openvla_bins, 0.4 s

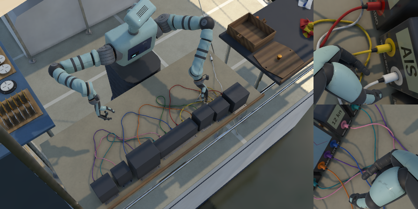R -253 58 1646, 88 29 37, -41 86 31, 18, tips 13 18 105, 13 61 105, 5 36 62. L 306 -28 1884, 1 99 -10, -54 -8 -84, 18, tips 13 -18 105, 13 -61 105, 6 -36 62. Base. Camera 1628, -3 -54 -84

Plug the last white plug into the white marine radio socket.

128 128 128 128 128 128 57 128 128 128 128 128 128 128 128 128 118 81 112 128 128 128 58 128 128 128 128 128 128 128 128 128 128 128 128
